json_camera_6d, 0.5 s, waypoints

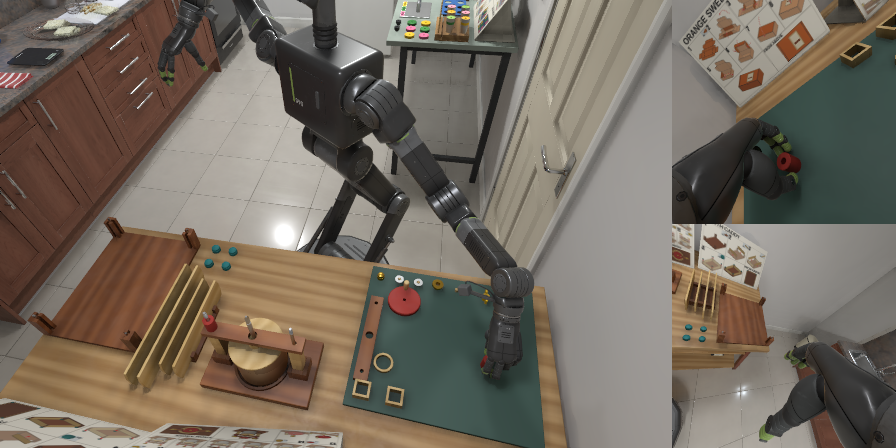R -445 -448 1239, 4 67 74, -74 52 -42, 96, tips 15 -12 123, 21 106 124, 4 106 125, -13 107 122, -28 104 102. L 376 339 1024, 4 67 74, 18 -74 65, 32, tips 15 -23 124, 24 -70 125, 7 -70 125, -10 -41 65, -22 -39 59. Base. Camera 1042, -4 -67 -74
{"right": {"position": [-0.445, -0.448, 1.239], "rotation": [0.667, 0.535, -0.518, -0.744, 0.517, -0.424], "gripper": 0.096, "thumb": [0.015, -0.012, 0.123], "index": [0.021, 0.106, 0.124], "middle": [0.004, 0.106, 0.125], "ring": [-0.013, 0.107, 0.122], "little": [-0.028, 0.104, 0.102]}, "left": {"position": [0.376, 0.339, 1.024], "rotation": [-0.982, -0.108, 0.155, 0.184, -0.736, 0.651], "gripper": 0.032, "thumb": [0.015, -0.023, 0.124], "index": [0.024, -0.070, 0.125], "middle": [0.007, -0.070, 0.125], "ring": [-0.010, -0.041, 0.065], "little": [-0.022, -0.039, 0.059]}, "base": [0.000, 0.000, 0.000]}

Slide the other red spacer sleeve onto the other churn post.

{"right": {"position": [-0.445, -0.448, 1.239], "rotation": [0.667, 0.535, -0.518, -0.744, 0.518, -0.423], "gripper": 0.096, "thumb": [0.015, -0.012, 0.123], "index": [0.021, 0.106, 0.124], "middle": [0.004, 0.106, 0.125], "ring": [-0.013, 0.107, 0.122], "little": [-0.028, 0.104, 0.102]}, "left": {"position": [0.376, 0.339, 1.024], "rotation": [-0.982, -0.108, 0.155, 0.184, -0.736, 0.651], "gripper": 0.004, "thumb": [0.015, -0.036, 0.122], "index": [0.024, -0.058, 0.124], "middle": [0.006, -0.060, 0.124], "ring": [-0.010, -0.041, 0.064], "little": [-0.021, -0.039, 0.058]}, "base": [0.000, 0.000, 0.000]}
